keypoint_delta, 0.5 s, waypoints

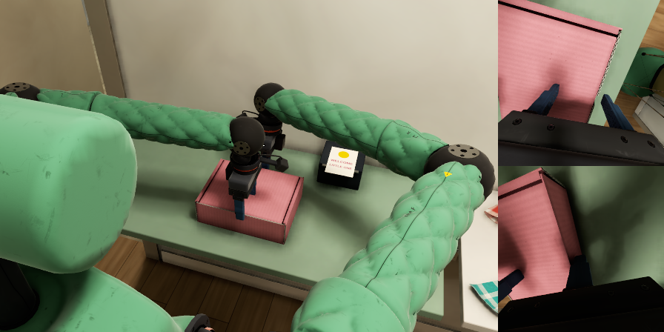R 44 828 934, -6 98 -17, 31 18 93, 0. L -7 802 781, 1 100 1, -31 1 -95, 79. Base. Camera 1689, 0 66 75, 100 0 0

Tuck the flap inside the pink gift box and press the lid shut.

R502488501 L483479512498500496500500505 B500500500
